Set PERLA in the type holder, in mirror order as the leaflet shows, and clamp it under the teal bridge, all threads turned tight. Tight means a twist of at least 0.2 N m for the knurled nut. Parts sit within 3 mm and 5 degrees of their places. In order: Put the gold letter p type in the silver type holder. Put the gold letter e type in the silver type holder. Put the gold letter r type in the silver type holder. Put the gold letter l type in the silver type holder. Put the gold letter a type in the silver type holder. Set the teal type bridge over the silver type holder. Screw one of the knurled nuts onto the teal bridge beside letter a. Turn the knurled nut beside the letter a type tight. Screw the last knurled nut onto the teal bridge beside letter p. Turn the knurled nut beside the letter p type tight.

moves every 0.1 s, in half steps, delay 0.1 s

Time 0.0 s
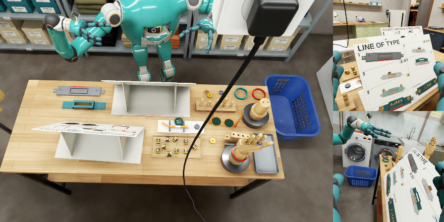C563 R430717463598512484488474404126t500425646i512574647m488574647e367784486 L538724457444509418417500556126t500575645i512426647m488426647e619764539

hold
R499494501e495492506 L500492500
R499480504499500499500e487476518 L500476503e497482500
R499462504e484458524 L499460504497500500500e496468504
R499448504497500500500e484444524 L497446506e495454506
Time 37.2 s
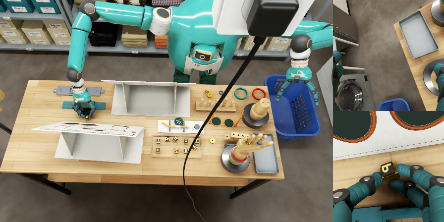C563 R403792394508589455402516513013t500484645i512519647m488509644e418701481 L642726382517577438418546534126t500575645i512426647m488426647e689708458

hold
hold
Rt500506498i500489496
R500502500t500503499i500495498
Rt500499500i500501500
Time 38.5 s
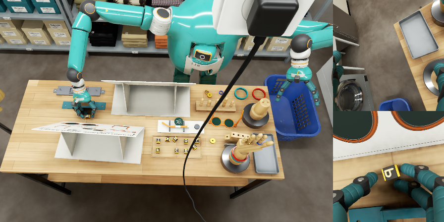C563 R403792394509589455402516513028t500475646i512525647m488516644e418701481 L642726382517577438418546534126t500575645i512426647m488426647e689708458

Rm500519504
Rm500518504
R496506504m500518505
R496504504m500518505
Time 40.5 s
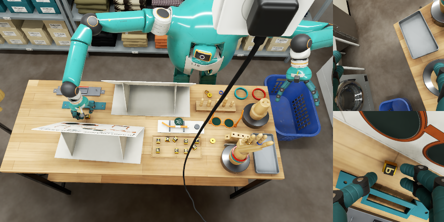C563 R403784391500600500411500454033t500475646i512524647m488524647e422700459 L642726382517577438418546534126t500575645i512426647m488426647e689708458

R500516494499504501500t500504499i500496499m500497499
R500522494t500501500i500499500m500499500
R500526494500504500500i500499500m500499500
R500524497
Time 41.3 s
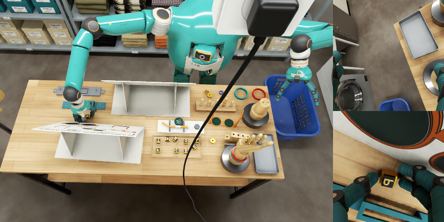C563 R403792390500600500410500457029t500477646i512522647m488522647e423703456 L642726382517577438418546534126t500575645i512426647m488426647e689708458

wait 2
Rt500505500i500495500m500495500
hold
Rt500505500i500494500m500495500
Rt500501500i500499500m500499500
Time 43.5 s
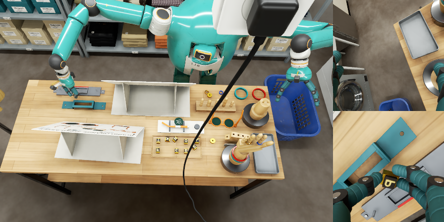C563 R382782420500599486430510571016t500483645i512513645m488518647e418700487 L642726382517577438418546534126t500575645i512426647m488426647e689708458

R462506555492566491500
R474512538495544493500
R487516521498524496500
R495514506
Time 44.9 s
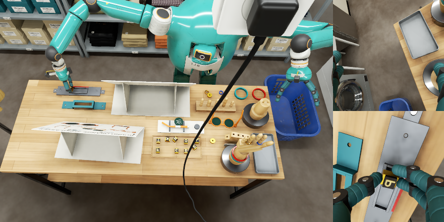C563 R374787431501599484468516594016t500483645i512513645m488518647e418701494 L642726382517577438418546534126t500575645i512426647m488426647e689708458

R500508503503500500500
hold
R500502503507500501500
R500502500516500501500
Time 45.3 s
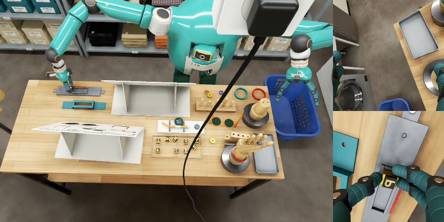C563 R374789432501599486468514594016t500483645i512513645m488518647e418701493 L642726382517577438418546534126t500575645i512426647m488426647e689708458

R500504494521500497500
R498506493523500499500
R498506496518500500500
R497504497
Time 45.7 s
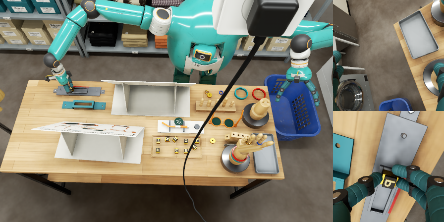C563 R374789431502600500468501595016t500483645i512513645m488518646e417701484 L642726382517577438418546534126t500575645i512426647m488426647e689708458

hold
hold
hold
Rt500503499m500496499
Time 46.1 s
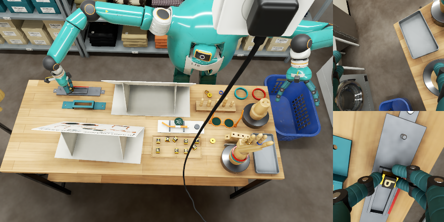C563 R373790431502600503468497595016t500483645i512513645m488518646e418702481 L642726382517577438418546534126t500575645i512426647m488426647e689708458

R500500500500500500500t500501500m500499500
Rt500499500i500501500m500501500
R500498500t500498500i500503500m500503500
R500486500t500496500i500505500m500504500
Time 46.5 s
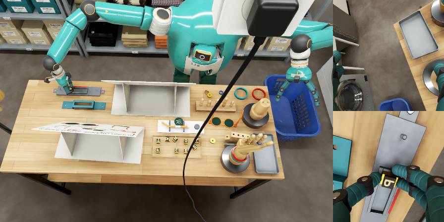C563 R373790431502600504468497595018t500481645i512513645m488518646e418702481 L642726382517577438418546534126t500575645i512426647m488426647e689708458

R503472497m500504500
R508456485500494500500t500497500i500505501m500502500
R512444468500486500500t500498500i500505501m500501500
R524438441500468500500
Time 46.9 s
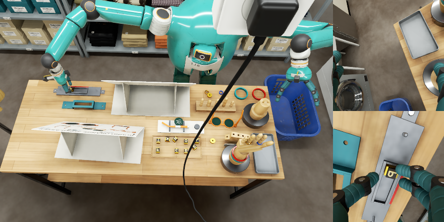C563 R374782429501600503465497594026t500477645i512519645m488522646e418701483 L642726382517577438418546534126t500575645i512426647m488426647e689708458

R533440415500450500500t500499500i500503501
R540444401503432500500m500501500
R545446398503420500500
R551446398500418500500i500501500
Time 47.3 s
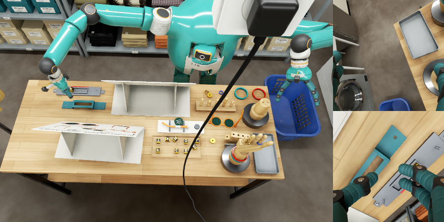C563 R382769410500600505429496571029t500476645i512522646m488523646e419699474 L642726382517577438418546534126t500575645i512426647m488426647e689708458

R557448400500416500500
R564452404501416499500
R574456411501416499500
R586460421500416500500
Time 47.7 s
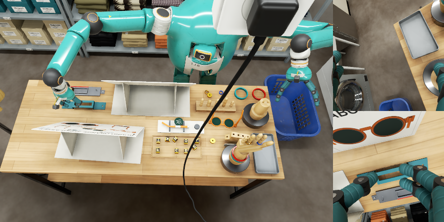C563 R396758389498600504401497514030t500476645i512523646m488523646e424698458 L642726382517577438418546534126t500575645i512426647m488426647e689708458

R597466434500416500500
R609474447501416499500
R617482462501416499500
R622488475500418497500e512484489
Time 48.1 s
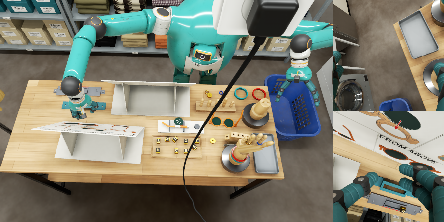C563 R419751375495600503413497451030t500476645i512523646m488523646e429695449 L642726382517577438418546534126t500575645i512426647m488426647e689708458

R622494483501418496500e515482486
R624498490503416497500
R627502493503416497500
R624502496500418497500
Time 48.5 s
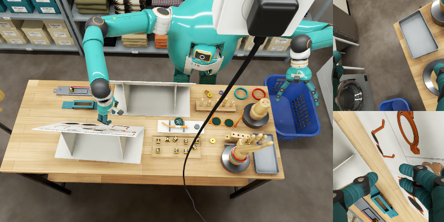C563 R446750372495600501460499408030t500476645i512523646m488523646e432692445 L642726382517577438418546534126t500575645i512426647m488426647e689708458

R624506496501416496500
R623508495503416497500e533494460
R624510493503418497500e541492454
R624514490501418496500
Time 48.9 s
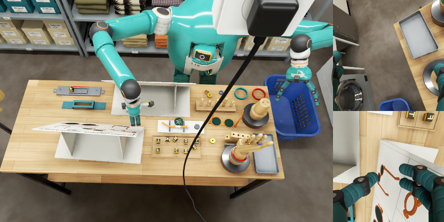C563 R474751371497600500523501403030t500476645i512523646m488523646e437692438 L642726382517577438418546534126t500575645i512426647m488426647e689708458

R621520488501418496500
R619522483501426496500
R619528478501438496500e570514439
R615540471501458499500e579518439
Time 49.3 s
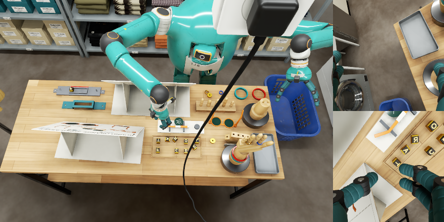C563 R501756369499600500573500432030t500476645i512523646m488523646e449693426 L642726382517577438418546534126t500575645i512426647m488426647e689708458

R609548466500476500500e585524441
R604558462e588534447
R594556458499498499500e591536455
R583556461
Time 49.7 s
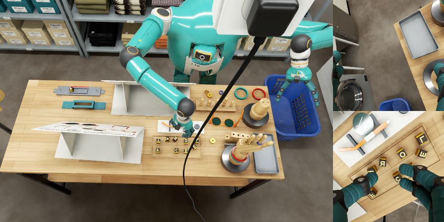C563 R525767361499600501583501445030t500476645i512523646m488523646e468699413 L642726382517577438418546534126t500575645i512426647m488426647e689708458

R569556465
R552550472
R538544478
R523534489
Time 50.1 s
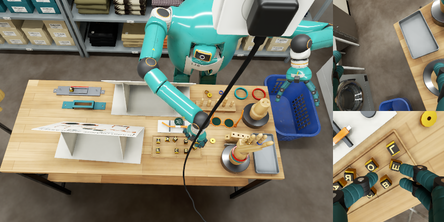C563 R539778354500600501583501445030t500476645i512523646m488523646e486708406 L642726382517577438418546534126t500575645i512426647m488426647e689708458

R510524495
R503512497
hold
hold
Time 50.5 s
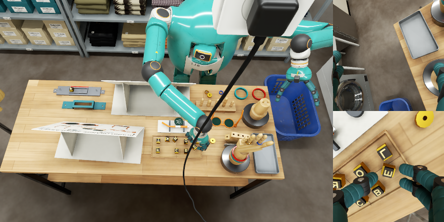C563 R542783353500600500583500445030t500476645i512523646m488523646e490712405 L642726382517577438418546534126t500575645i512426647m488426647e689708458

hold
Re501488501
Re506474503
Re512466505
Re514466505
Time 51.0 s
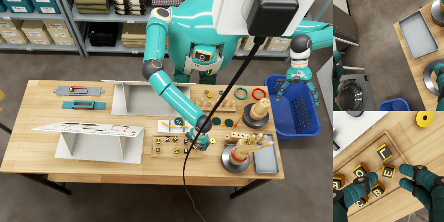C563 R541783353500600500583500445030t500476645i512523646m488523646e491709406 L642726382517577438418546534126t500575645i512426647m488426647e689708458

Re516468506
Re519472506
R500500500e516474506
Re509488502
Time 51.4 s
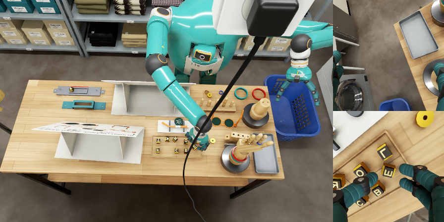C563 R542783353500600500583500445030t500476645i512523646m488523646e494702407 L642726382517577438418546534126t500575645i512426647m488426647e689708458

hold
hold
hold
hold
R500506500
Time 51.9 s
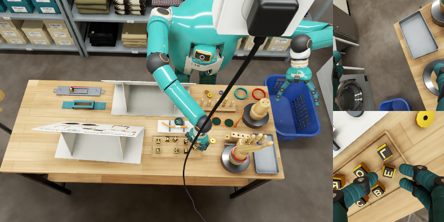C563 R542783353500600500583500445030t500476645i512523646m488523646e495701407 L642726382517577438418546534126t500575645i512426647m488426647e689708458

R500514500
R499522501
R499526501
R500524500
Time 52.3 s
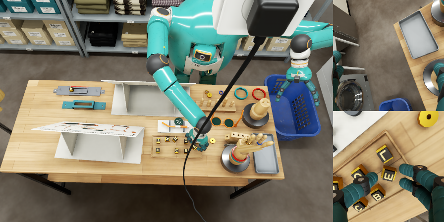C563 R541786353500600500583500445030t500476645i512523646m488523646e495702407 L642726382517577438418546534126t500575645i512426647m488426647e689708458

R500520500
R500514500
R500510500
hold
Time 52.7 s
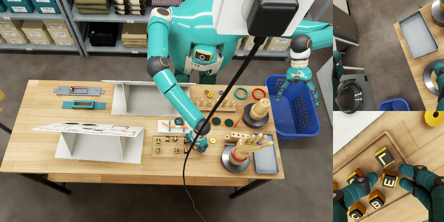C563 R541790353500600500583500445030t500476645i512523646m488523646e496705406 L642726382517577438418546534126t500575645i512426647m488426647e689708458

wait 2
Rt500505500i500495500m500495500
hold
Rt500505500m500495500
Rt500505500i500495500m500495500
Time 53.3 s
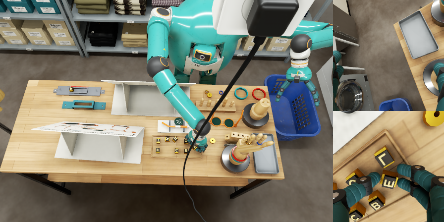C563 R541791353500600500583500445022t500480645i512519646m488519647e496705406 L642726382517577438418546534126t500575645i512426647m488426647e689708458

Rt500501500i500499500m500499500
Rt500504498i500498499m500497499
Rt500506497i500497499m500495498
hold
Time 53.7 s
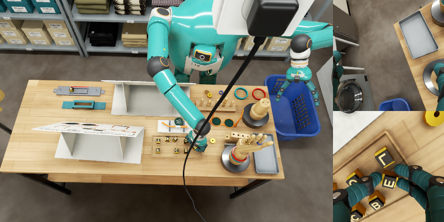C563 R541791353500600500583500445018t500482645i512516646m488519647e496705406 L642726382517577438418546534126t500575645i512426647m488426647e689708458

R500494500i500497499m500493498
R500480500
R496462502t500504499
R486444506e482456514
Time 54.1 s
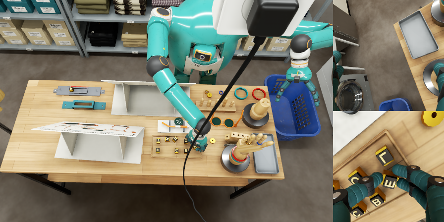C563 R541788353500600500583500445016t500483644i512513645m488519647e495704406 L642726382517577438418546534126t500575645i512426647m488426647e689708458

R468432517499502499500
R444426530499504499500
R424430540500508500500
R415432542499510501500e416436546
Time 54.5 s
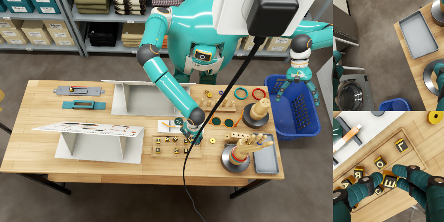C563 R532773358501600499582499443016t500483645i512513645m488519647e486693410 L642726382517577438418546534126t500575645i512426647m488426647e689708458

R409438542497510500500e415442553
R404442538499512499500e414456557
R398450533500512500500e420470557
R394458529499512501500e422482557
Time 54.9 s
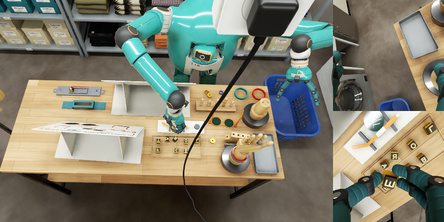C563 R511759366501600497577497436016t500483645i512513645m488519647e466680421 L642726382517577438418546534126t500575645i512426647m488426647e689708458

R391470523497512500500e424492558
R385474518497512500500e428498559
R385478515497510500500e435506557
R383484511499510501500e442512553
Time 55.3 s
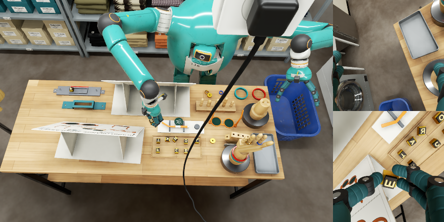C563 R486753371501600494571495430016t500483645i512513645m488519647e449678435 L642726382517577438418546534126t500575645i512426647m488426647e689708458

R383488508497512500500e449514548
R381498507500512500500e457520542
R383492502497512500500e461518540
R383492502497512500500e468518536
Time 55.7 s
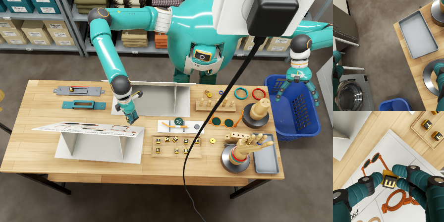C563 R460750372500600493564494424016t500483645i512513645m488519647e437681446 L642726382517577438418546534126t500575645i512426647m488426647e689708458

R383496505497512500500e473518530
R383502508497512500500e476520524
R382504509497512500500e475526526
R383504514496510499500
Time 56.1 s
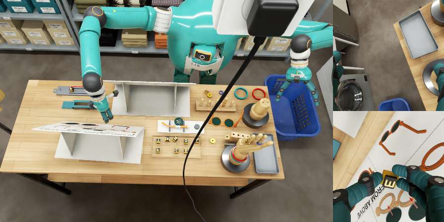C563 R434750373500600490557492418016t500483645i512513645m488519647e431686453 L642726382517577438418546534126t500575645i512426647m488426647e689708458

R387510525497512500500
R390516536497512500500
R398524548497512500500
R407530562497512500500
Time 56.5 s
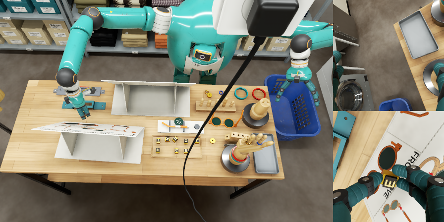C563 R409753379501599488550489414016t500483645i512513645m488519647e426691458 L642726382517577438418546534126t500575645i512426647m488426647e689708458

R419536575496512499500
R434542586496510499500
R449546596497510500500
R459546600497512500500
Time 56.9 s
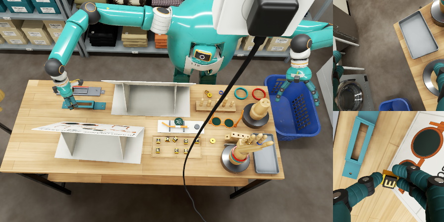C563 R392762396500599485542487410016t500483645i512513645m488519647e420696472 L642726382517577438418546534126t500575645i512426647m488426647e689708458

R468548602499512499500e490534595
R474550601497512497500
R480550595497510497500
R482548586499510499500
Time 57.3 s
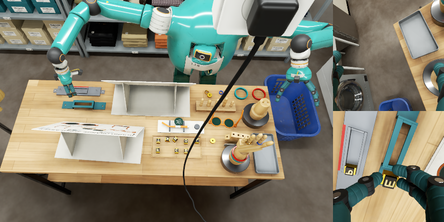C563 R385773419500599483533484407016t500483645i512513645m488519647e417704493 L642726382517577438418546534126t500575645i512426647m488426647e689708458

R488548567499508499500
R493548544
R494542524e501512511
R498532509
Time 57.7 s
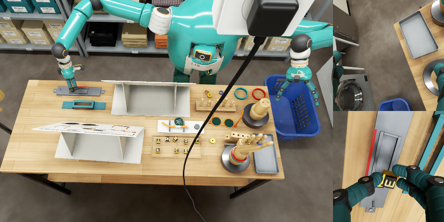C563 R382783432500598482529483406016t500483645i512513645m488519647e419707505 L642726382517577438418546534126t500575645i512426647m488426647e689708458

R499520501t500504499m500492497
hold
hold
hold
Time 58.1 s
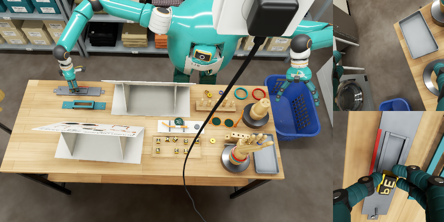C563 R382787433500598482529483406016t500483645i512513645m488518646e418708505 L642726382517577438418546534126t500575645i512426647m488426647e689708458

hold
R500500500
R499500501497498500500
R496502504494496500500
R497506503
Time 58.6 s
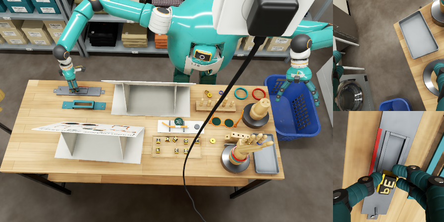C563 R381787433500598481530482407016t500483645i512513645m488518646e419709505 L642726382517577438418546534126t500575645i512426647m488426647e689708458

R499508501
R500504503501498501500
R500502503506498500500
R500500500511500499500
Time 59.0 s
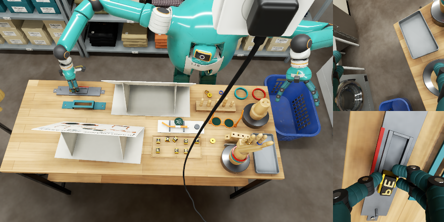C563 R381788433500598481532482407016t500483645i512513645m488518646e419709506 L642726382517577438418546534126t500575645i512426647m488426647e689708458

R500502497520500499500e494472452
R498504496523500499500
R497506495521500500500e495476442
R496504496
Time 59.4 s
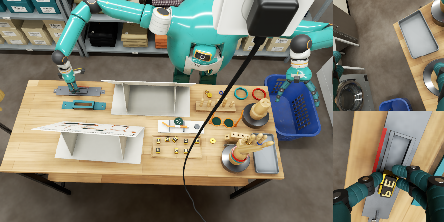C563 R381789433501600495532495405016t500483645i512513645m488518646e418705497 L642726382517577438418546534126t500575645i512426647m488426647e689708458

R496504499
hold
hold
hold
R500500500t500502499m500497499
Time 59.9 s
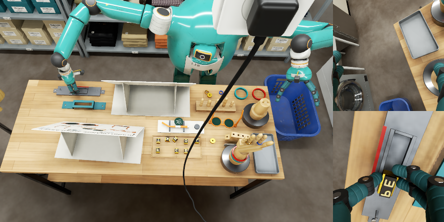C563 R380790432500600497532497405016t500483645i512513645m488518646e417703492 L642726382517577438418546534126t500575645i512426647m488426647e689708458

Rt500501500m500500501e501492496
Rt500498500i500502500m500501500
R500496500t500497500i500503500m500503500
R501486499t500496500i500505500m500504500
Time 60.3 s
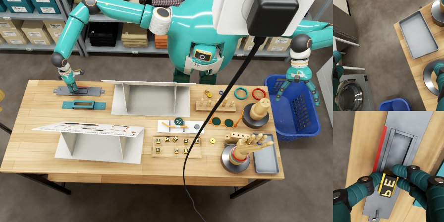C563 R380789433500600498532498405018t500481645i512514645m488520647e418702492 L642726382517577438418546534126t500575645i512426647m488426647e689708458

R501472496t500496500
R503456484500496500500t500497500i500505501m500501500
R508442467500490500500t500498500i500505501
R513438437500478500500i500504501
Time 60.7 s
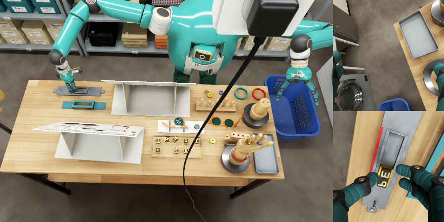C563 R381782430500600497534497406027t500477645i512519645m488522647e418701493 L642726382517577438418546534126t500575645i512426647m488426647e689708458

R519440410500464500500t500499500i500503501m500501500
R527442395500450500500
R531442391500442500500
R536444393499440501500
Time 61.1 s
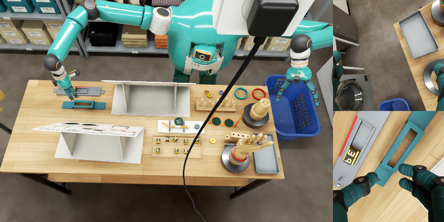C563 R386768410502600497561497421030t500476645i512522646m488523647e418699481 L642726382517577438418546534126t500575645i512426647m488426647e689708458

R545448395499440501500
R557452400499440501500
R570456407500440500500
R586460419500438500500
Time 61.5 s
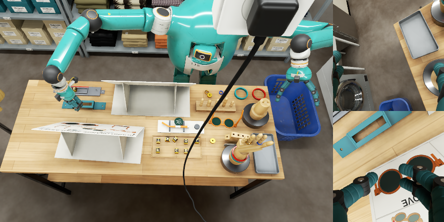C563 R398757388502600498590497456030t500476645i512522646m488523647e423697461 L642726382517577438418546534126t500575645i512426647m488426647e689708458

R601468435499438501500e526478456
R611476454499440501500
R619482466499440501500
R622490478499440501500
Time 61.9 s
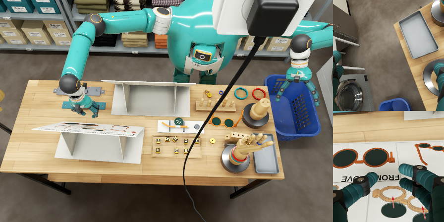C563 R421750375502600498600498502030t500476645i512522646m488523647e428693451 L642726382517577438418546534126t500575645i512426647m488426647e689708458

R627496484500440500500
R627500490500440500500e518486476
R627502493500440500500e523484475
R626504494500440500500e526488467
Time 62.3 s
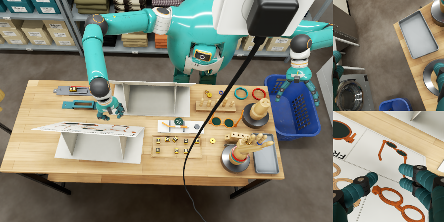C563 R449750372501600499588499547030t500476645i512522646m488523647e432691447 L642726382517577438418546534126t500575645i512426647m488426647e689708458

R624508496501440501500
R627514493501440501500
R624518490500446500500
R620528486500458500500e552500445
